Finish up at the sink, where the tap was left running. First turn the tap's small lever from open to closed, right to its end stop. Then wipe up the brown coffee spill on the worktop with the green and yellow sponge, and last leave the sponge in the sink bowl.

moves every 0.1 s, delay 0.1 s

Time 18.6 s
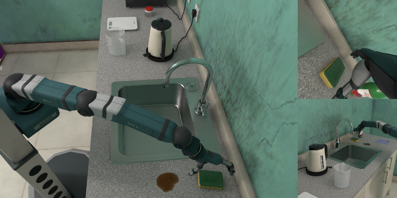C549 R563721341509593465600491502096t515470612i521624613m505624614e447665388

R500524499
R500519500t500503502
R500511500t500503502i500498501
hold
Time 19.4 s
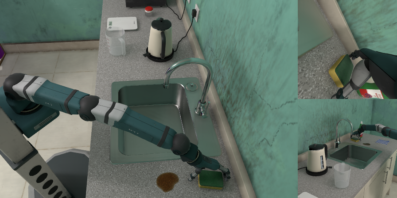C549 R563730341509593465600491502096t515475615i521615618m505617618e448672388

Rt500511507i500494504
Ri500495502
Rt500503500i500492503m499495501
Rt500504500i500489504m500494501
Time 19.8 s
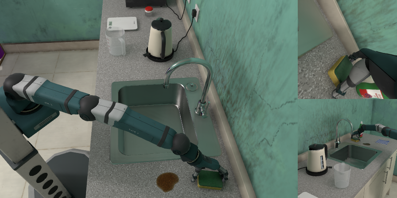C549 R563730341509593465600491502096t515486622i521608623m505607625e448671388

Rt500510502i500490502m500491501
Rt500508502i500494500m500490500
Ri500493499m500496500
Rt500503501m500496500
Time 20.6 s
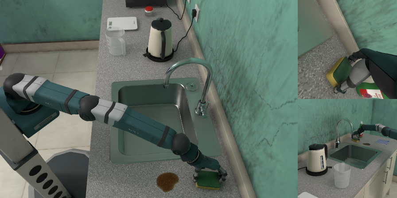C549 R563730341509593465600491502085t515495624i521595625m504595625e448671388

Rt501513502i500491501m500497500
Rt501512501
hold
Ri500494500
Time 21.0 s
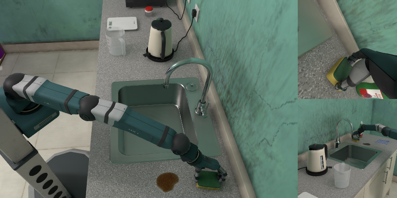C549 R563730341509593465600491502075t515502625i521591626m504593625e448671388

Rt500508500i500493500m500497500
Rt500506500i500494500
R500500500t500503500i500496500m500498500
R498496500500500500500t501502500i500497500
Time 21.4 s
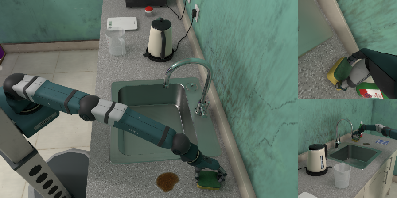C549 R563730341509593465600491502072t514504625i521589625m504592625e448671388

R495491500t501502500i500498500
R491484499500501500500t501502500
R486481498t500502500i500498500
R481485497500501500500t500502500m499500500
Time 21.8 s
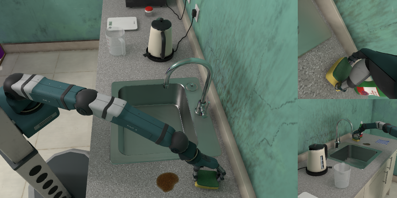C549 R560726341509593465600491502076t515501624i521591625m504592625e447662388

R476492496500502500500t500502500m499500500
R472501496i500498500m500501500
R472507496500502501500m501500500
R476510497500502501500
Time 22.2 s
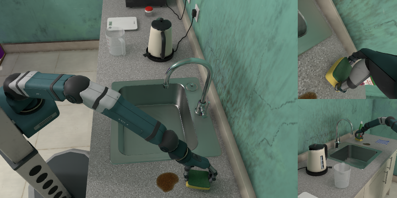C549 R550724339508593464600491499078t515499624i521591625m504592625e442645388

R481510497m500499500
R489506498
hold
Rt500503501
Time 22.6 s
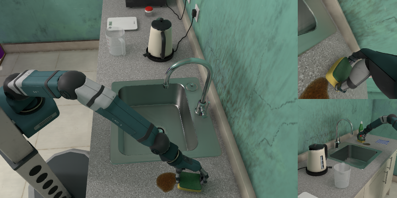C549 R543727339507593464600491498078t515499624i521592625m504592625e439639387

R500500500501501500500
hold
R500500500500500500500
hold
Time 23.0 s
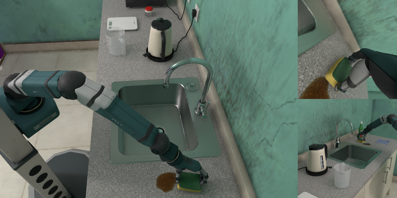C549 R543727339507593465600491497079t514499624i521592625m504592625e439639387

hold
R490507499500501500500
R480513498
R471511498500502500500
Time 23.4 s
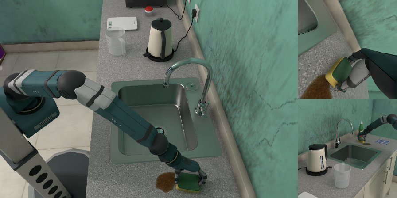C549 R541729338507593464600491497079t514499624i521592625m504592625e439639387

R465505498500503500500t501504500
R461502497500503500500
R460502496500503501500t501504500i500496501
R461502496501503501500
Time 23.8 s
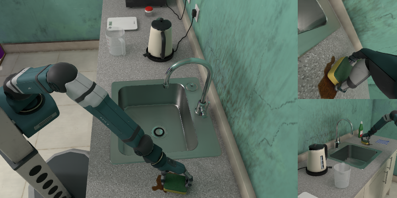C549 R527731338507593463599490493079t515499624i521593625m504593625e433630387

R461502497501504501500
R462501500
R467501504500502501500t501503500
R490502509500499501500
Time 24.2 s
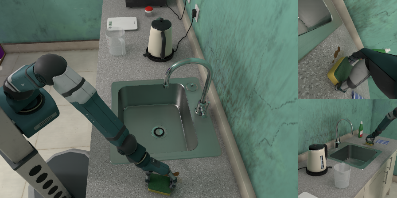C549 R511731338505593464599491489079t515500624i521593625m504593625e427621387

R515502511500497501500
R531502509500496501500t501503501
R537501506500496501500
R538500504500497500500
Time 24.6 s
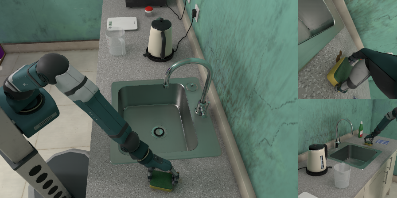C549 R518731341505593464599491493080t514498624i521592625m504592625e428622388

R538500505500497500500
R536501509500497499500
R528501513500497499500
R505501513
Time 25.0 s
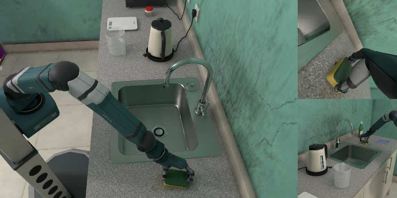C549 R532731344507593464600492497080t514497624i521591626m504592625e435630389

R480501510t501506501
R465500505500501500500
R461500500500503500500t501506501i500495500
R461501497500503500500t501507500m500498500
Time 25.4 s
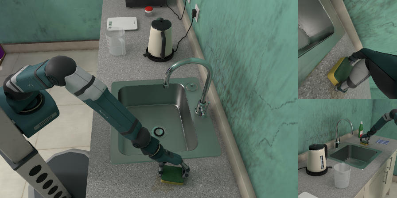C549 R525731347507593464600491498079t514499624i521592625m504593625e433626391

R460502496500503501500
R460501496500504501500t501505500
R460499496500504500500t500503500
R462493498500504501500
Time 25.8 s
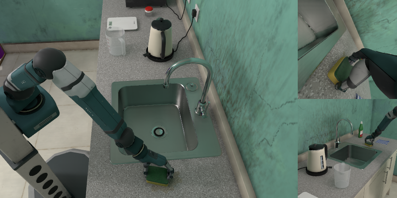C549 R509731346506593464599491493076t515501624i521592625m504593625e426618390

R464488500500503501500
R470485502t500503501i500497500
R477486502500502500500
R487492500
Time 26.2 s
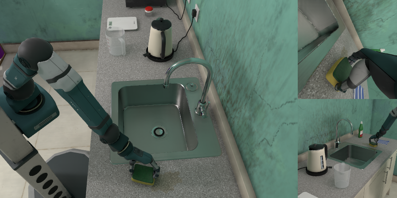C549 R496726347505593463599491490077t515499624i521591625m504592625e418610392

R495497499
hold
hold
R506494510500498501500t501503500
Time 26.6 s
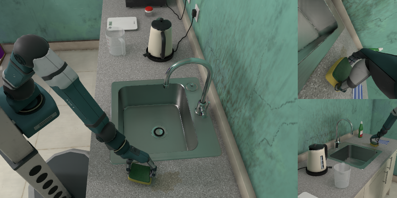C549 R494725347504593464599491488077t515499624i521591625m504592625e415608393

R513489522500495501500
R520486534500492500500
R524487541500491500500
R527489546500490500500
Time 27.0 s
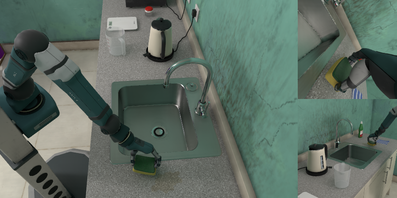C549 R500720357507593464600491497078t515499624i521591625m504592625e415607397

R529493548500490500500
R529496549500490500500
R529498550500490500500
R529503550500490500500
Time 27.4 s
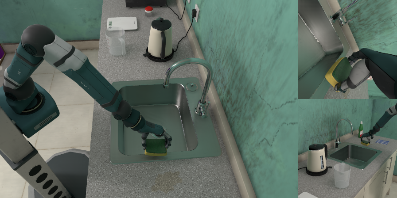C549 R512718375512593465599492511078t515499624i521591625m504592625e418607404

R528511548500490500500
R525523543500492499500
R520535537501493499500
R514545527
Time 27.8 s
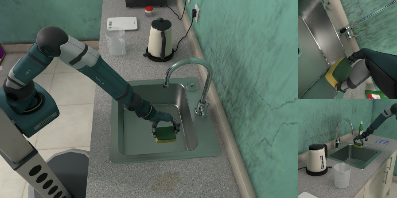C549 R523724393516593467597492524078t515499624i521591625m504592625e425612410

R508552517500497500500
R503555509
R501556505500499499500
R500555503
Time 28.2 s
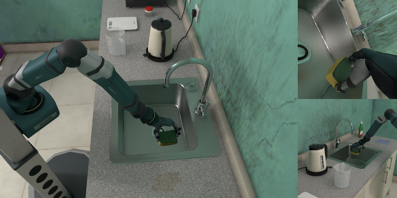C549 R526746399517593468596492528078t515499624i521591625m504592625e437625411

R500553502
R499546501
R499538501
R499528501
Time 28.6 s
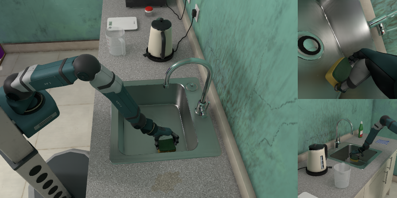C549 R526766400518593468596492528078t515499624i521591625m504592625e446640410

R500519501
R500509501
R500503501
hold
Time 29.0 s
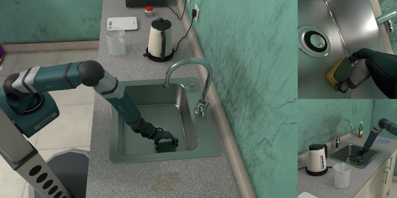C549 R526773400518593468596491528079t515498624i521592625m504592625e449647410

hold
hold
Rt500499500i501503500m500505500
Rt500490498i501513498m500514498
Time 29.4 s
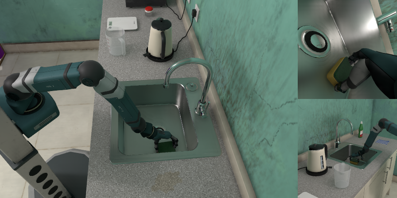C549 R526773400518593468596491528079t515498624i521592625m504592625e449648410

Rt500485496i501518496m500519497
Rt501486496i500516496m500515497
hold
R500498500t500497499i500503499
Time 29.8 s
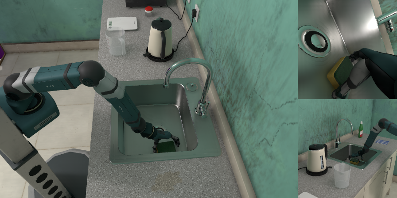C549 R526773400518593468596491528096t515483620i521611621m504611623e449648410

R500487500
R500474500
R500460499
R499452499
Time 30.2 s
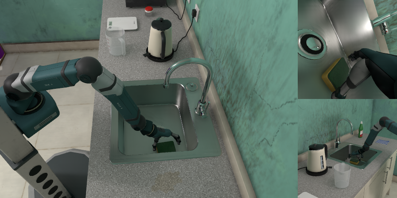C549 R526766400518593468596491528096t515482620i521612621m504612622e447643410

R496448499
R493447498
R489447496500501501500
R486449495
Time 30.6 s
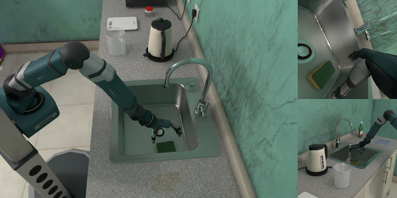C549 R524745400518593468596491528096t515482620i521612621m504612622e439627411

R483452494500502500500
R482457494
R485466495
R489476496500501501500
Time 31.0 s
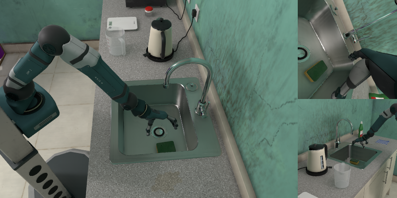C549 R517725398518593468596490526096t515482620i521612621m504612622e426612412

R495487497
hold
hold
hold
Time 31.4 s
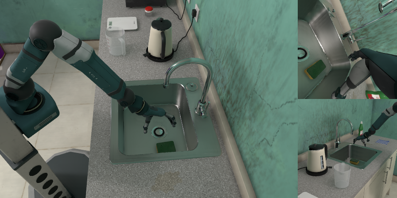C549 R515721397517593468596491525096t515482620i521612621m504612622e421607412

hold
hold
hold
hold
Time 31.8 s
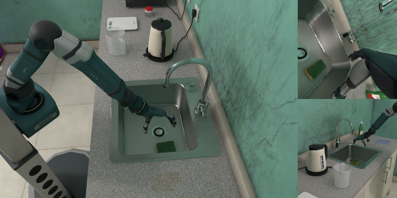C549 R515721397517593468596491525096t515482620i521612621m504612622e421608412

hold
hold
hold
hold
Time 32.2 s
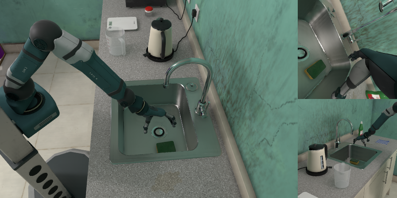C549 R515721397517593468596491525096t515482620i521612621m504612622e421608412

hold
hold
hold
hold
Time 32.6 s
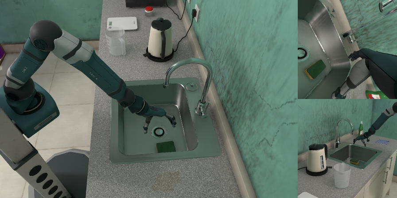C549 R515721397517593468596491525096t515482620i521612621m504612622e421608412

done
